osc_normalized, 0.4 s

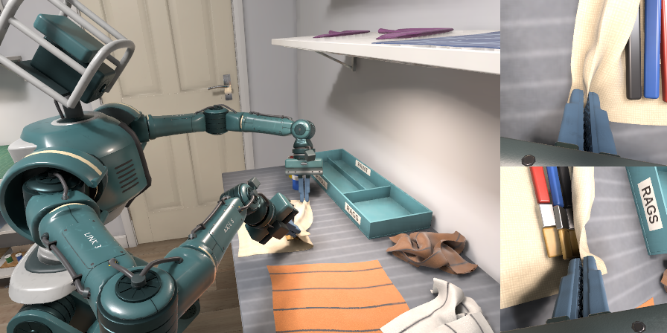R 505 -133 46, 62 38 -68, 74 -1 67, 2. L 591 69 17, -9 -33 -94, -96 29 -1, 3. Base. Camera 345 -774 498, 9 92 -39, 99 -13 -7

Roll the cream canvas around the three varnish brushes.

[0.000, 0.000, 0.000, 0.000, 0.000, 0.000, 1.00, -0.029, 0.048, 0.124, -0.038, -0.121, 0.104, 0.89, 0.000, 0.000, 0.000]
